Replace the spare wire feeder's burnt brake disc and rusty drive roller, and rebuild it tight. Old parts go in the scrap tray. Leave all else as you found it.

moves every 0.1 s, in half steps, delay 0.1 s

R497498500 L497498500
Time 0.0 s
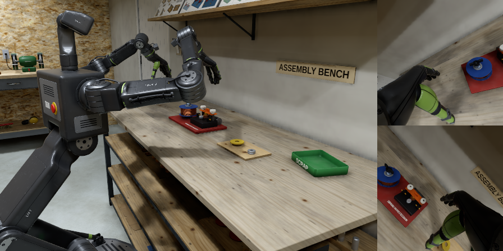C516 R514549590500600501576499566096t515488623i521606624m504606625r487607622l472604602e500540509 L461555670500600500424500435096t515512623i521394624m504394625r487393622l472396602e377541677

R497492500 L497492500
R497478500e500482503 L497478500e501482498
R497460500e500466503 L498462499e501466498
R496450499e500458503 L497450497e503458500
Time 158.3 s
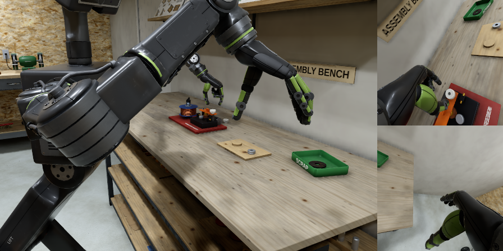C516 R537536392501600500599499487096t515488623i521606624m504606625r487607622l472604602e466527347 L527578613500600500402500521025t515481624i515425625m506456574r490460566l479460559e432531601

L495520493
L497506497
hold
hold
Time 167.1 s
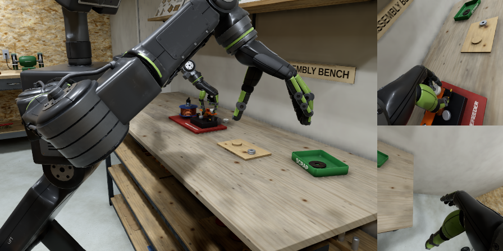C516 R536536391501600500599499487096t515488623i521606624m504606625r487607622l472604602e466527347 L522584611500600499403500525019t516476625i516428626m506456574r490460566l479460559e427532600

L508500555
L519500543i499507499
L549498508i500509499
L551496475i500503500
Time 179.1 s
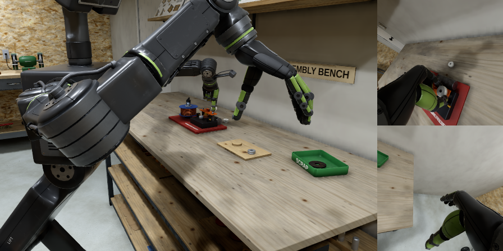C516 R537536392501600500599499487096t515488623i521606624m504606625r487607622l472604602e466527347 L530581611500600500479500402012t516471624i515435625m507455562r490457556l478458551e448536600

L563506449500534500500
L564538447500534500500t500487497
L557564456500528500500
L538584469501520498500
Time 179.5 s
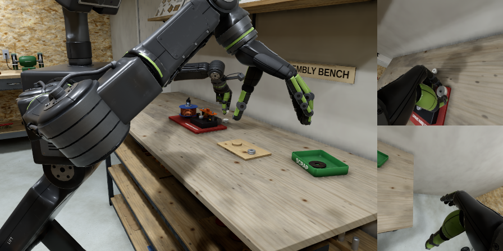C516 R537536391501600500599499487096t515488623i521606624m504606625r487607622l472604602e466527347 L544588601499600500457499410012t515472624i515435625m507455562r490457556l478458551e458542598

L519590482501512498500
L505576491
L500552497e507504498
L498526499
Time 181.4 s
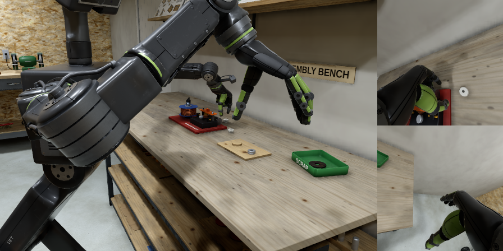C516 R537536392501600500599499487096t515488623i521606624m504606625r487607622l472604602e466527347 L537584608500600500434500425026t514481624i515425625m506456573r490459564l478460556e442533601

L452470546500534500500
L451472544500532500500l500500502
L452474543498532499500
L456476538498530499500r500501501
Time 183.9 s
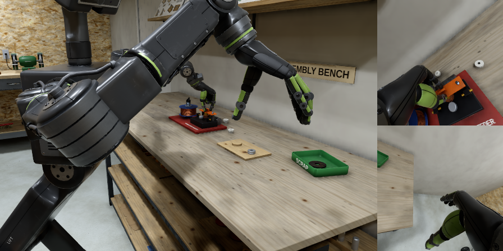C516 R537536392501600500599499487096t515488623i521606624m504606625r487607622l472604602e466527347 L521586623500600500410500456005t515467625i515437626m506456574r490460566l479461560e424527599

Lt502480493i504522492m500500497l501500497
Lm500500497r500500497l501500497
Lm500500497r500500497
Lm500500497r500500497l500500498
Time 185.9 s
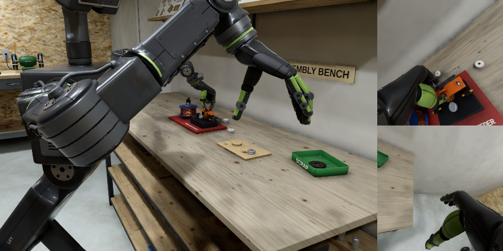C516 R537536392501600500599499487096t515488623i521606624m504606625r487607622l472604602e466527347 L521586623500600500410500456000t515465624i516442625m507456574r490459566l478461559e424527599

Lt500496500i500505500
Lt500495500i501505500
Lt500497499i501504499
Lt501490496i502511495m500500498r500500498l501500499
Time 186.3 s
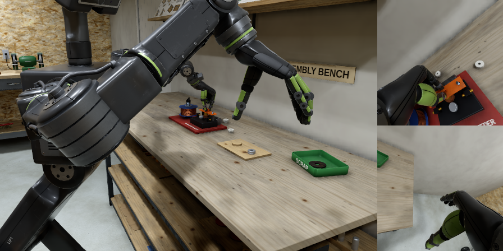C516 R537536392501600500599499487096t515488623i521606624m504606625r487607622l472604602e466527347 L521586623500600500410500456000t515462625i516444626m507456574r490459566l478461559e424527599

Lt502483493i503518492m500500497r500500497l501500497
Lt502481492i503519491m500500497
Lt502481492m500500497r500500497l501500497
Li501519491m500500497r500500497
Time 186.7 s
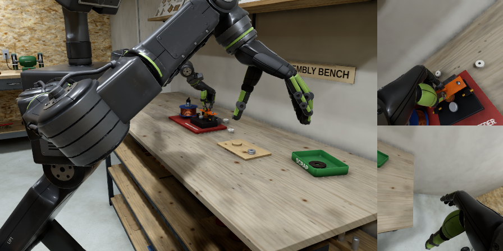C516 R537535392501600500599499487096t515488623i521606624m504606625r487607622l472604602e466527347 L521586624500600500410500456000t517461624i522446626m507456570r490460563l479461556e424527599

Lm500500497l500500498
Li498520491m500500497r500500497l500500498
hold
Lt502482493m500500497r500500497l500499498
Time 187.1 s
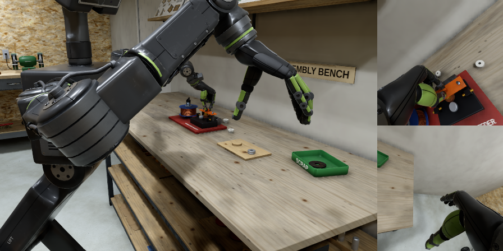C516 R537536392501600500599499487096t515488623i521606624m504606625r487607622l472604602e466527347 L521586624500600500410500456000t516461624i519445626m507456567r491460559l479460554e424527599

hold
hold
Lt503482493i501519491m500499498r499499499l500499499
hold
hold
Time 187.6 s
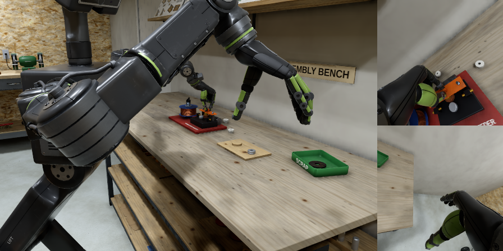C516 R537536392501600500599499487096t515488623i521606624m504606625r487607622l472604602e466527347 L521586624500600500410500456000t516461624i521446626m507456564r490459557l479459552e424527599

Lt502481492i498520490r500499499l500499499
hold
L501492493
L505466497t505481493i502519492r500498499
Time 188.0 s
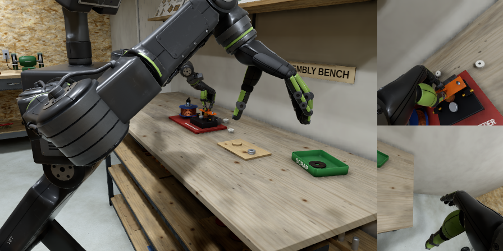C516 R537536392501600500599499487096t515488623i521606624m504606625r487607622l472604602e466527347 L521586623500600500410500456000t515461624i517446625m507455563r490458556l478458551e424527599

L518442497
L552450495
L586478493
L604506490
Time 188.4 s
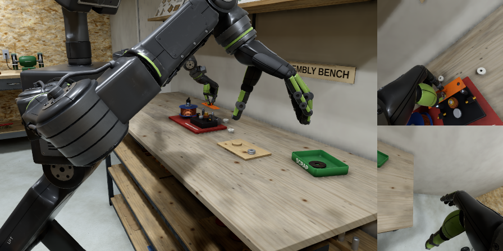C516 R536535391501600500599499487096t515488623i521606624m504606625r487607622l472604602e466527347 L529577623500600500410500456000t515461624i516446625m507455563r490457556l478458551e434530601

L606524491
L592546492
L575566493
L551582497
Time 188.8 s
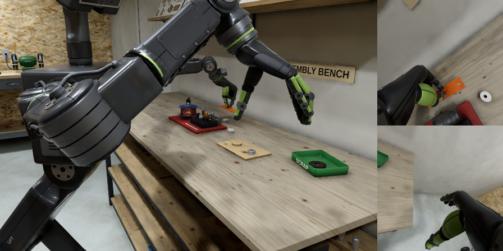C516 R537536392501600500599499487096t515488623i521606624m504606625r487607622l472604602e466527347 L551585621499600499410499456000t515461624i516446625m507455563r490457556l478458551e455540599

L530588497
L511576499
L503552500
L498526499
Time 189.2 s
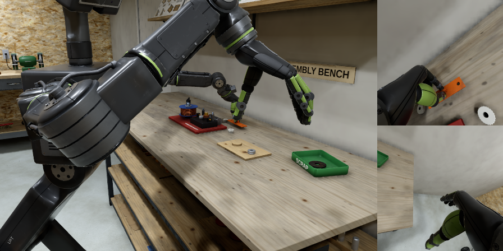C516 R537536392501600500599499487096t515488623i521606624m504606625r487607622l472604602e466527347 L557603621500600500410500456000t515461624i516446625m507455563r490457556l478458551e460545597

hold
hold
hold
L497500500
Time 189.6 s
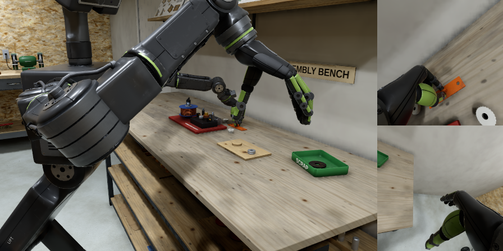C516 R537536391501600500599499487096t515488623i521606624m504606625r487607622l472604602e466527347 L557605621500600500410500456000t515461624i516446625m507455563r490457556l478458551e460545597

L497502500
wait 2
L498500499t504485494i502514494
L498498499t502495498i501505498
Lt500501500i500499500
L497494500t500503500i500497500
L493470499t500504500i499495500
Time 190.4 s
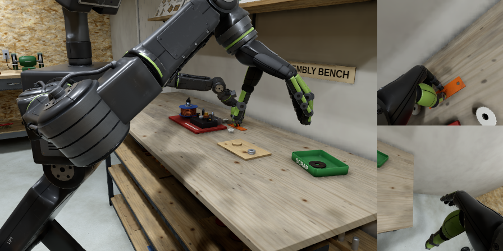C516 R537536392501600500599499487096t515488623i521606624m504606625r487607622l472604602e466527347 L557605621500600500410500456000t515463624i516445625m507455563r490457556l478458551e460545597

L489440498t500516500i499482500m500502503r500502504l500502503
L469422499500496500500t500519500i499479500m500501507l500501503
L448418499500494500500t500514500i499485500m500499506r500502507l501502506
L428426501500490500500m500500506r500501504l500501503
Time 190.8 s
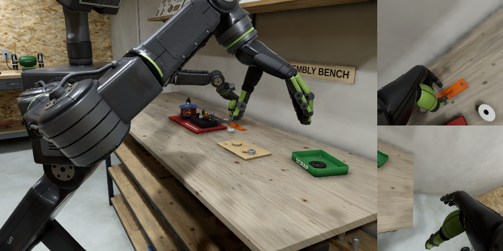C516 R537536392501600500599499487096t515488623i521606624m504606625r487607622l472604602e466527347 L553593621500600500411500454023t515479625i515426626m507457568r490459559l478459553e453539599

L414440502500488500500m500500505r500500504
L408452502499488502500r500500502l500500502e415460506
L405460502499488502500r500500502
L405468502499488502500r500500502
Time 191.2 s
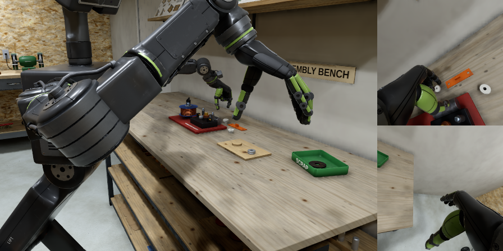C516 R537535392501600500599499487096t515488623i521606624m504606625r487607622l472604602e466527347 L537582622500600501415501448028t515483624i515423626m507456573r490459564l478460556e439532601

L412478500499490502500l501500501
L442502500498494499500r500501501l501500501
L474526499
L493524499499498502500l500501501
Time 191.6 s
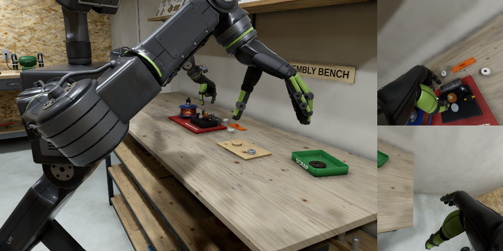C516 R536535391501600500599499487096t515488623i521606624m504606625r487607622l472604602e466527347 L519579622501600500419501442028t515483624i515423626m507456574r490460566l479460559e423525599

hold
hold
hold
hold
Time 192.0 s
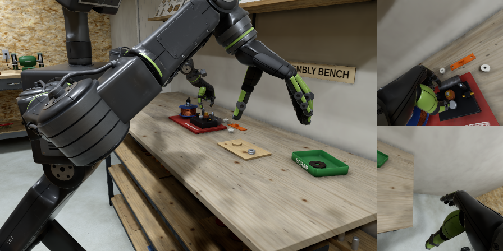C516 R537536392501600500599499487096t515488623i521606624m504606625r487607622l472604602e466527347 L519582622500600500419500441028t515483624i515423626m507456574r490460566l479461559e423525599

hold
hold
L498496499
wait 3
L497512497t500495500i500506500
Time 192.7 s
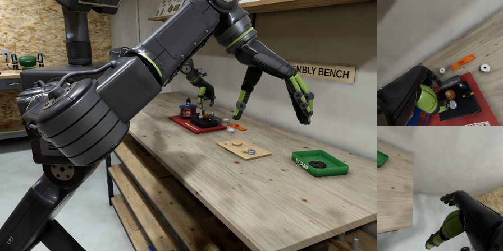C516 R537536392501600500599499487096t515488623i521606624m504606625r487607622l472604602e466527347 L519581622500600500419500441028t515483624i515423626m507456574r490460566l479461559e423525599

L498528499
L498534499t500495500i500506500
L498530499t500496500i500506500
L498520499t500496500i500506500
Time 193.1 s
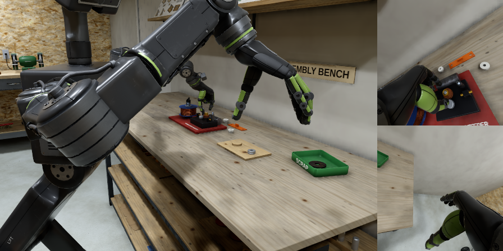C516 R537536392501600500599499487096t515488623i521606624m504606625r487607622l472604602e466527347 L519587623500600500419500441020t515478625i515430626m507456574r490460566l479461559e424525599

L500512497t500496500i501506500
Lt500495500i501506500
Lt500495500i501506500
Lt500495500i500506500
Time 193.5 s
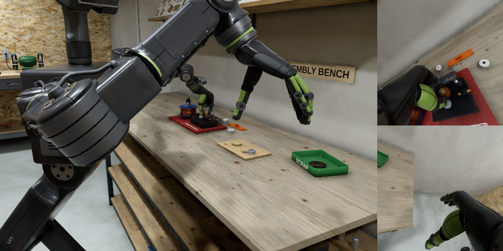C516 R537536392501600500599499487096t515488623i521606624m504606625r487607622l472604602e466527347 L519590622500600500419500441011t515473625i516437626m507456574r490460566l479461559e425525599

Lt500495500i500501500
Lt500495500
L497498497t500499500i501504499
Lt500496499i501509498r500499499
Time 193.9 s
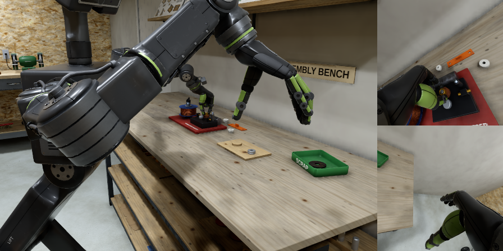C516 R537536392501600500599499487096t515488623i521606624m504606625r487607622l472604602e466527347 L519590622500600500419500441006t515468625i516438626m507456574r490460566l479461559e424525599

Lt501492497i502514496m500500497r500500497l501499498
Lt501489496i502515495
Lm500500497r500500497l501500497
Lm500500497r500500497l500500497
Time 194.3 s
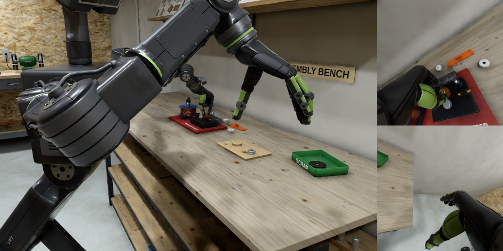C516 R537536392501600500599499487096t515488623i521606624m504606625r487607622l472604602e466527347 L519590623500600500419500441005t515468624i516440626m507456571r490460564l479460558e424525599

Lm500500497r500500497
L497492497m500500497r500500497l500500498
L497470495m500500497r500500497l500499498
L499446486500498500500
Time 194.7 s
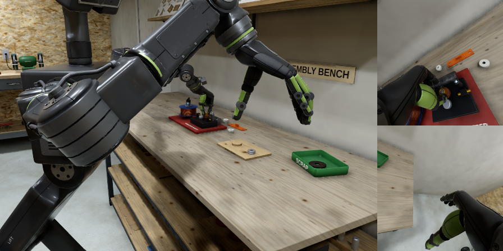C516 R537536392501600500599499487096t515488623i521606624m504606625r487607622l472604602e466527347 L519590622500600500419500441005t515467624i516440626m507456568r491460560l479461554e424525599

L507444458500492500500m500500497r500499498l500499498
L515456431501486498500
L521480412502484501500i502512496m500500497l500499498e529516507
L523500406500482500500m500499498r499499499
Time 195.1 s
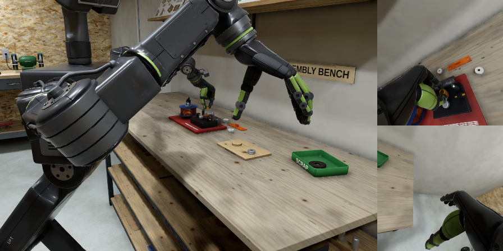C516 R536536391501600500599499487096t515488623i521606624m504606625r487607622l472604602e466527347 L521580612500600501424501435005t515468624i516441626m507456564r491459557l478459552e426525599

L525516408500480500500
L521530412500482500500
L517550422500486500500r500499499
L513568440500488500500
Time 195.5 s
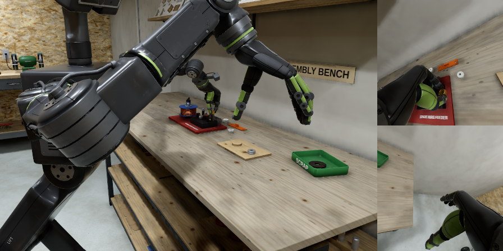C516 R537536392501600500599499487096t515488623i521606624m504606625r487607622l472604602e466527347 L526585593500600501433501426006t515468624i516441626m507455563r490459557l478459551e438531601

L509578460500492500500
L504578477500496500500
L501564490
L497544497
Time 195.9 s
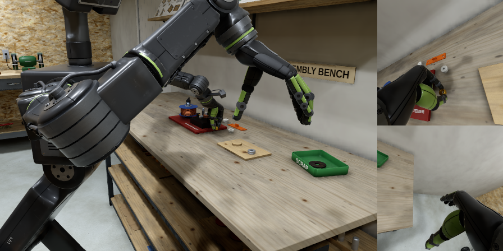C516 R537536392501600500599499487096t515488623i521606624m504606625r487607622l472604602e466527347 L528602585500600501437500422006t515468624i516441626m507455563r490458556l478459551e446536600

L496520499
L498504499
hold
hold
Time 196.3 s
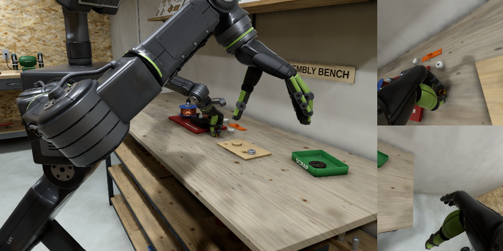C516 R537536391501600500599499487096t515488623i521606624m504606625r487607622l472604602e466527347 L528606585500600501437501422006t515468624i516441626m507455563r490458556l478459551e447536600

L498498499t501491498i501509497r500499500
L498496499t500497499i500503499
Lt500501500i500499500r500501500
L498490499t500503500i500497500r500501500
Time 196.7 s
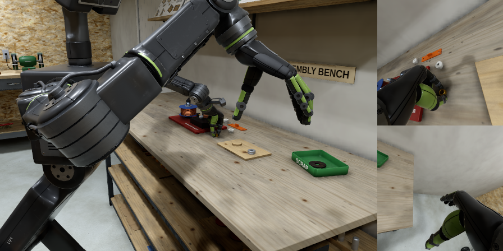C516 R537536391501600500599499487096t515488623i521606624m504606625r487607622l472604602e466527347 L528606585500600501437500422007t515470624i516440626m507455563r490458556l478459551e447536600

L497466500t500505500i499495500
L496436505500498500500t500516500i499482500m500501505r500500503l500500503
L493412518500492500500t500517500i499479500m500501504r500501504l500501503
L488404532500488500500i500485500m499501507r500501507l501502506
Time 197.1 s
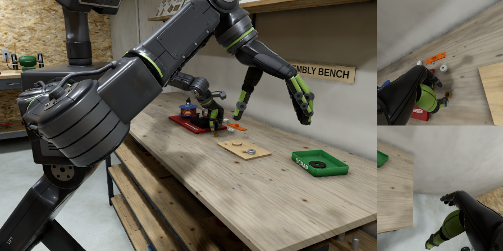C516 R537536392501600500599499487096t515488623i521606624m504606625r487607622l472604602e466527347 L528594587500600501439500421029t515483624i514424626m507456566r490459559l478459553e444534601

L483416556500480500500m499501507l500501503
L478436577500474500500r500500504l500500503
L475458592500470500500m500500503l500500502
L473476601500466500500r500500502e479496500
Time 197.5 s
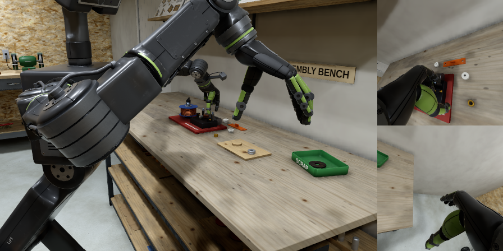C516 R537536391501600500599499487096t515488623i521606624m504606625r487607622l472604602e466527347 L524580602500600500454500411037t515489624i515418626m506457573r490459564l478460558e438530601

L473490601500466500500m500500501
L476500591500468500500l501500501
L483518559501478498500
L490532526501490498500
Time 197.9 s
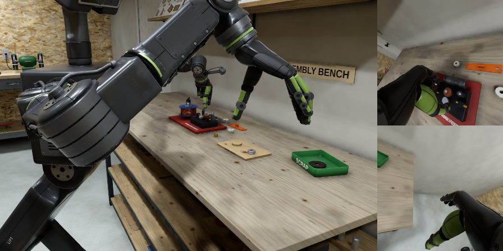C516 R537536392501600500599499487096t515488623i521606624m504606625r487607622l472604602e466527347 L519581621500600499475500403037t515489624i515418626m506457574r490459566l479460559e435530601

L495524506l500501501
L498508499
hold
hold
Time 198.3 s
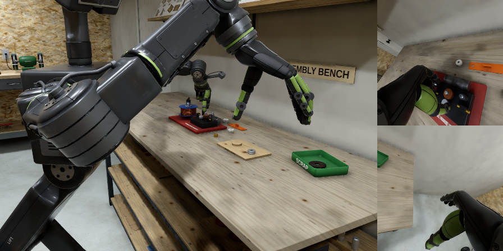C516 R537536392501600500599499487096t515488623i521606624m504606625r487607622l472604602e466527347 L519585622500600500476500403037t515489624i515418626m506457574r490459566l479461560e435530601

L498512499t500495500i500504499
L500526497
L501532498t500495500i500505500
L498530499t500496500i500505500
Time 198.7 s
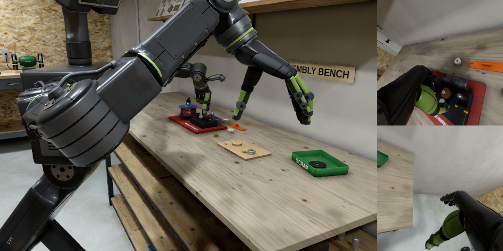C516 R537536392501600500599499487096t515488623i521606624m504606625r487607622l472604602e466527347 L519590622500600500476500403030t515484624i515422625m506457574r490459566l479461560e436530601

L498520499t500496500i500505500
L498512499t500496500i500505500
L498504499502500501500t500496500i500505500
Lt500496500i500505500
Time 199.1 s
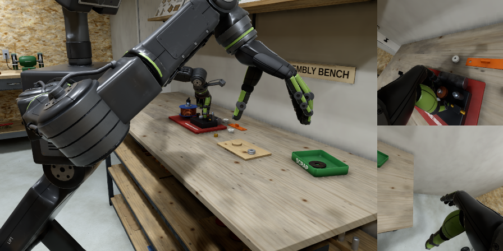C516 R537536392501600500599499487096t515488623i521606624m504606625r487607622l472604602e466527347 L519594622500600500476500403023t515480624i515428625m506457574r490459566l479461560e437530601

Lt500496500i500505500
Lt500496500i500505500
Lt500496500i500505500
Lt500496500i500505500
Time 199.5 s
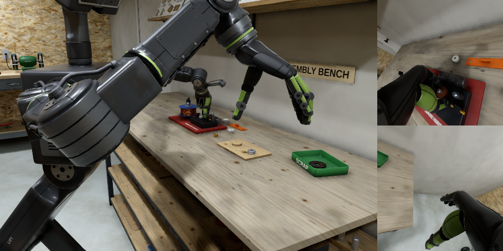C516 R537536392501600500599499487096t515488623i521606624m504606625r487607622l472604602e466527347 L519593622500600500476500403015t515475624i515433626m506457574r490459566l479461560e437530601

Lt500496500i500500499
Lt500497499i500505499l500500499
L497498497t500493498i501509498m500500498r500500498l500499498
Lt501489497i502513497m500500497r500500497l501500497
Lm500500497l501499497
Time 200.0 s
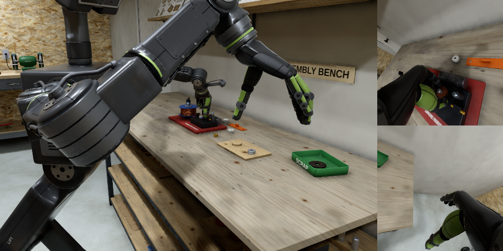C516 R537536392501600500599499487096t515488623i521606624m504606625r487607622l472604602e466527347 L519594622500600500476500403013t515473624i515434626m506457572r490459564l479461558e437530601

Li502513497m500500497r500500497
L497492497m500500497r500500497l500500498
L498464496m500500497r500500497l500500498
L500434494m500500497r500500497l500500498
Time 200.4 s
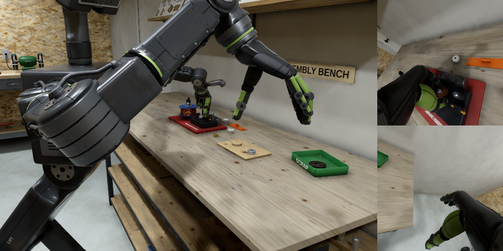C516 R537536392501600500599499487096t515488623i521606624m504606625r487607622l472604602e466527347 L519591622499600500476500403013t516473624i516434626m506457568r490460561l479460555e437530601

L507414482500504500500
L520414467500510500500m500500497r500499497l500499498
L541448443500518500500
L559486424500524500500
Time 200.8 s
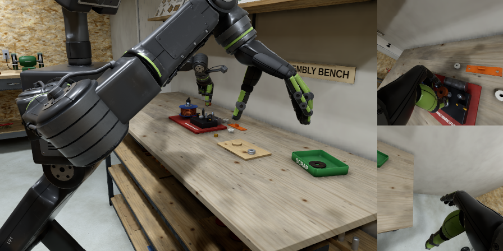C516 R536536391501600500599499487096t515488623i521606624m504606625r487607622l472604602e466527347 L524576616500600501469500405013t515474624i516435626m506457565r490459557l479459552e440531601

L566508412500526500500m500499498r499499499l500499499
L568514410500528500500
L565514411500528500500
L563514412500528500500m500499499r500499499l500500499
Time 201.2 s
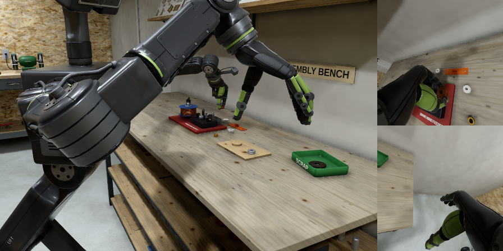C516 R537536392501600500599499487096t515488623i521606624m504606625r487607622l472604602e466527347 L539579597499600501450500413014t515474624i516435626m506456563r490458557l478458552e454539599

L563512412498528499500
L563512412498528499500e569526475
L565514411501528498500e572524470
L565514411501528498500
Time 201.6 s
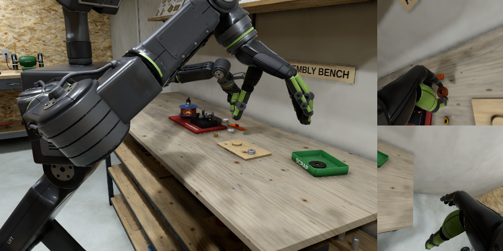C516 R537535392501600500599499487096t515488623i521606624m504606625r487607622l472604602e466527347 L551582580499600500435500424014t515474624i516435626m506455562r490457556l478459551e465544596

L563514412500526500500
L565512413498526499500
L565512413498528499500
L563514412501528498500
